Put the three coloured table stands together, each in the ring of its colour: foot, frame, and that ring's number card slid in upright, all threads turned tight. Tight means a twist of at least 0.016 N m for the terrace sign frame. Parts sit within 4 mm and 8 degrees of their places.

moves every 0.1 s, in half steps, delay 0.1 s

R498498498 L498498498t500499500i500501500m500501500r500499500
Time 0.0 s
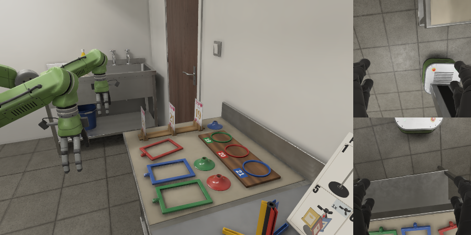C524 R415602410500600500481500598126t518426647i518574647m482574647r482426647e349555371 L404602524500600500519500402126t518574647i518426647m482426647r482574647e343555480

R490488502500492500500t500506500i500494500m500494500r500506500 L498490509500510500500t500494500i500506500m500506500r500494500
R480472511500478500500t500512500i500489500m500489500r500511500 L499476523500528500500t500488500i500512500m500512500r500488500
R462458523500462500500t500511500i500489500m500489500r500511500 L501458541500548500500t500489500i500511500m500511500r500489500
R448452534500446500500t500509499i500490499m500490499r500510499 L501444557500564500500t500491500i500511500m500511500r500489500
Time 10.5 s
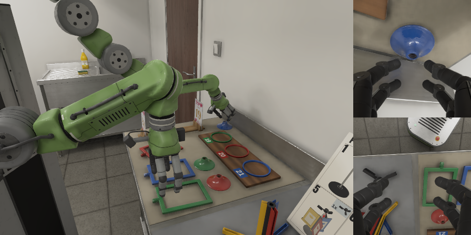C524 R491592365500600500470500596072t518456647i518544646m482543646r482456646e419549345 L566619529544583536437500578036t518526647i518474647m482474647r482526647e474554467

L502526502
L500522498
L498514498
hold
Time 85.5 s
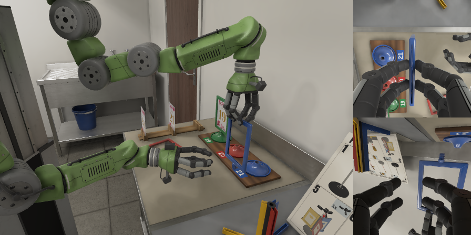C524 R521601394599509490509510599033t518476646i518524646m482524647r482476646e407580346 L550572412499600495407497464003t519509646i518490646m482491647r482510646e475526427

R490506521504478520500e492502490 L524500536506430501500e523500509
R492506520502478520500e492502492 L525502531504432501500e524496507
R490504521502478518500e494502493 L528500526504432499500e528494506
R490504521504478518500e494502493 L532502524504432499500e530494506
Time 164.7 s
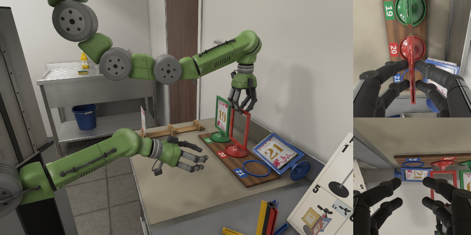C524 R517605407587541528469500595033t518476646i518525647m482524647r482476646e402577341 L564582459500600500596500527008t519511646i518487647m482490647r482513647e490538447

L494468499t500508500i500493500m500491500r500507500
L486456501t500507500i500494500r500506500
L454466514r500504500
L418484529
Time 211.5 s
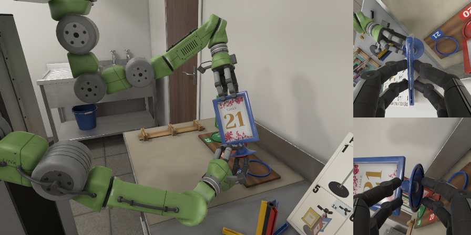C524 R548599401565487575541589479031t519476646i518523647m482524646r482476646e440569345 L544559430517584449549538579003t519506646i518488647m482490646r482508646e466540446

R462500476
R446494479
R439490483
R437488485
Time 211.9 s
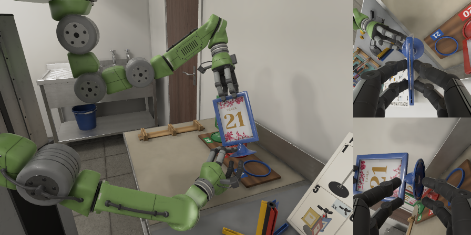C524 R541599397565488575541589479032t519476646i518524647m482524646r482476646e431570343 L544559429517584449549538579003t519506646i518488647m482490646r482508646e466540446

R437490485 L499500496502504500500
R437490485 L505504493506508499500
R442490488 L510510488512514499500
R448492489 L513514485518518500500
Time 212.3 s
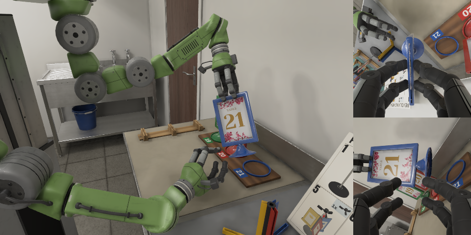C524 R529597395565488575541589479032t519476646i518524647m482524646r482476646e417571341 L544559429516585450550537578003t519506646i518488647m482490646r482508646e467539446

R463494492 L515516482522522499500e529486481
Re492498500 L516518482522524499500e526482478
L516518482522524499500e528486477
L516520482522522499500t500475485r500470482e525488476
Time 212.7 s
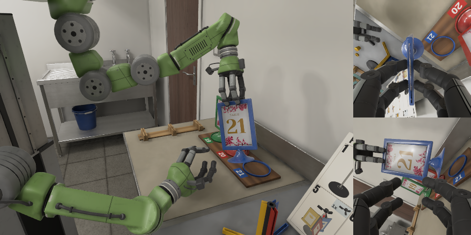C524 R520595393565488575541589479032t519476646i518524647m482524646r482476646e410569341 L548563426508592462563525573003t519506646i518488647m482490646r482508646e473536442

Re504500501 L516518482522522499500e523488474
L515516482522524499500e523492474
L513516483522524499500e523496474
L515516482522524497500e523496472
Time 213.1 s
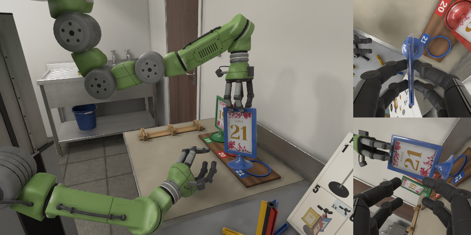C524 R520596393565487575541589479032t519476646i518524647m482524646r482476646e410570341 L552568423502597477575514564003t519506646i518488647m482490646r482509646e478534437

L515518482522524497500e520496471
L515518482522522499500e520498471
L511514485520518500500e519500473
L508510488514516499500e512500479
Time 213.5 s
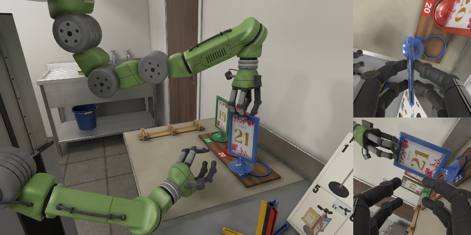C524 R520596393565487575541589479032t519476646i518524647m482524646r482476646e410570341 L556572420500600493586504551003t519506646i518488647m482490646r482509646e482533431

L504506491508510498500e506498488
hold
hold
hold
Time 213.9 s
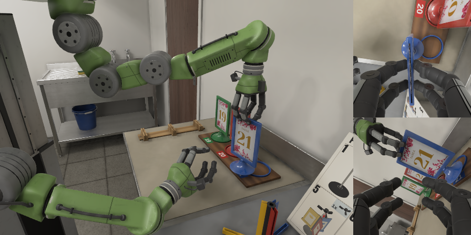C524 R520596393565487575541589479032t519476646i518524647m482524646r482476646e410570340 L557574418500600500590500544003t519506646i518488647m482490646r482509646e483533428

hold
L498498500502500500500
R498500500 L498498502
hold
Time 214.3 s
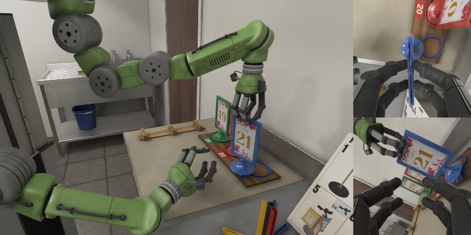C524 R520596393565487575541589479032t519476646i518524647m482524646r482476646e410570341 L557574418500600500589500545003t519506646i518488647m482490646r482509646e483533428

Lt499475484r500471483
hold
hold
hold
L510502506500504500500
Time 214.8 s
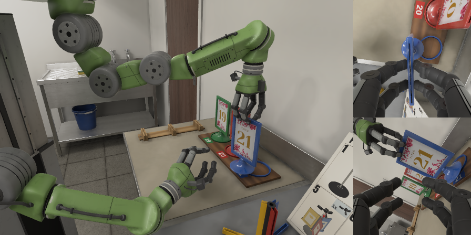C524 R520596393565487575541589479032t519476646i518524647m482524646r482476646e410570341 L557574418500600501590499545003t518506646i518488647m482490646r482509646e483533428

L521506512500508500500
L532508515498510502500
L537510518498512502500
L539510518500514500500
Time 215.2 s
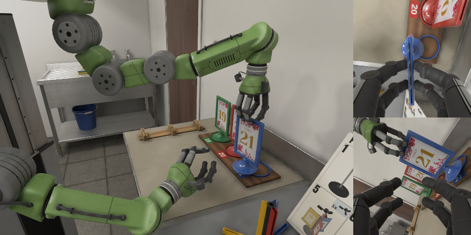C524 R520596393565487575541589479032t519476646i518524647m482524646r482476646e410570341 L561575420500600500591500541003t518506646i518488647m482490646r482509646e488532429

L539510518500514500500
L537506518500510500500
L535506517500508498500
L526504515
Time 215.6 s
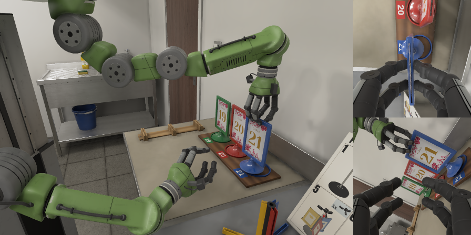C524 R520596393565487575541589479032t519476646i518524647m482524646r482476646e410570341 L571578424497600500595503532003t518506646i518488647m482490646r482509646e496529430

L517502511502502498500
L507500505
L500498500
hold
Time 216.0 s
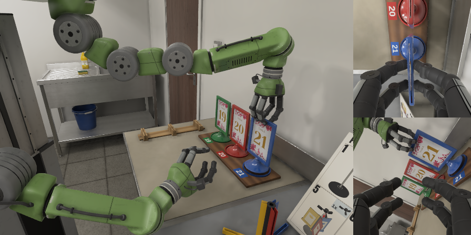C524 R520596393565487575541589479032t519476646i518524647m482524646r482476646e410570341 L576579427498600500596502529003t518506646i518488647m482490646r482509646e500527431

hold
Li500537476r500471484
hold
L495498497
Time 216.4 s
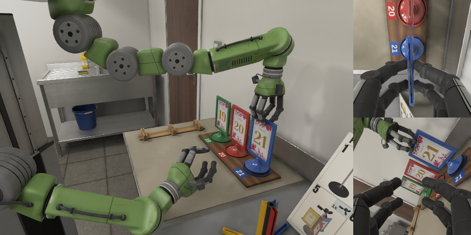C524 R520596393565487575541589479032t519476646i518524647m482524646r482476646e410570341 L576579427498600500596501529003t518506646i518488647m482490646r482509646e500527431

hold
hold
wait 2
L496500499
L498504498
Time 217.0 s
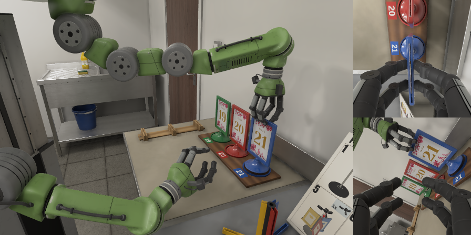C524 R520596393565487575541589479032t519476646i518524647m482524646r482476646e410570341 L576579426498600500596501529003t518506646i518488646m482490646r482509646e500527431

L498508498
L496508499
L496508499
L496506501
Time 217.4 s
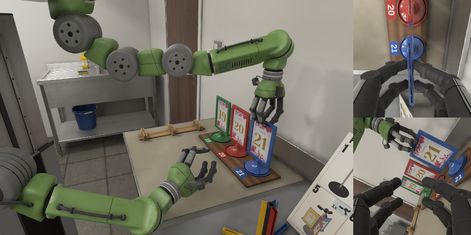C524 R520596393565487575541589479032t519476646i518524647m482524646r482476646e410570341 L576581426498600500596501529003t518506646i518488646m482490646r482509646e500528431

hold
hold
hold
Lt500486493i500521491m500518492r500485494
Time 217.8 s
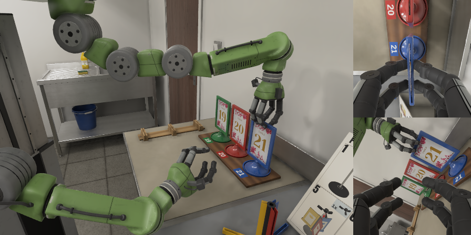C524 R520596393565487575541589479032t519476646i518524647m482524646r482476646e410570341 L576582427498600500596501529003t518506646i518488646m482490646r482509646e500529431

Lt500501500i500501500m500501500r500499500
Li500499500m500499500r500501500
Lt500501500i500499500m500499500r500501500
Lt500501499i500498499m500499499r500501499
Lt500502499i500498499m500498499r500502499
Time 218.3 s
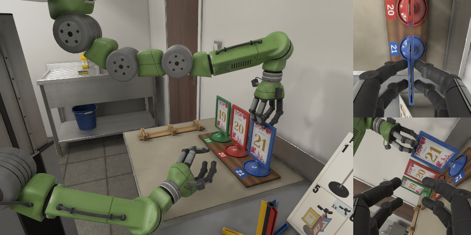C524 R520596393565487575541589479032t519476646i518524647m482524646r482476646e410570341 L576582427498600500596501529007t519509647i518486647m482488647r482511647e500528431

Lt500510500i500492500m500491500r500509500
Lt500514500i500488500m500487500r500513500
Li500492500m500491500
Li500497500m500496500r500506500
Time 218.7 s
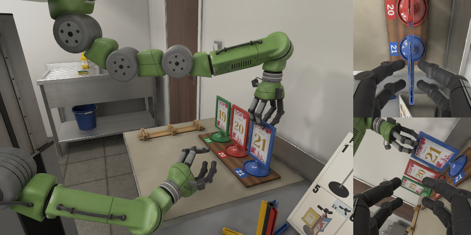C524 R520596393565487575541589479032t519476646i518524647m482524646r482476646e410570341 L576582427498600500596501529019t519516647i518481647m482482646r482516646e500529431

hold
hold
L496496499
L496490499
L496474499
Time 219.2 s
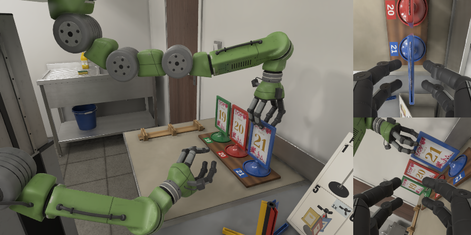C524 R520596393565487575541589479032t519476646i518524647m482524646r482476646e410570341 L576582427498600500596501529033t519524646i518476647m482476646r482524646e500529431

L498454498
L485444495
L462446488
L440464481
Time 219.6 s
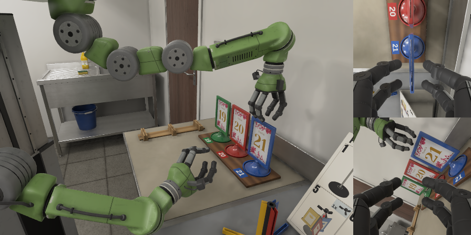C524 R520596393565487575541589479032t519476646i518524647m482524646r482476646e410570341 L576576426499600500596501529033t519524646i518476647m482476646r482524646e499524431

L425480476
L416492474
L414496472
L421498475
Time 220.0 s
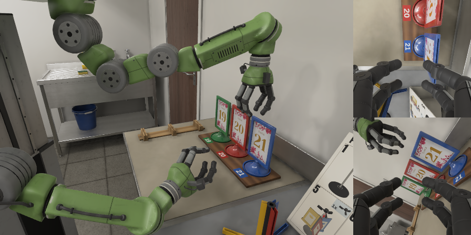C524 R520596393565487575541589479032t519476646i518524647m482524646r482476646e410570341 L563569422500600500596500529033t519524646i518476647m482476646r482524646e487528429

L436498479499502504500
L456500485
hold
L493500497
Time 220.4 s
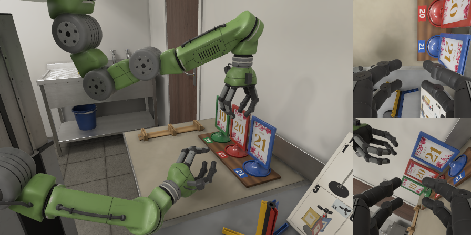C524 R520596393565487575542589479032t519476646i518524647m482524646r482476646e410570341 L547568417499600500596501529033t519524646i518476647m482476646r482524646e475529428

hold
hold
hold
hold
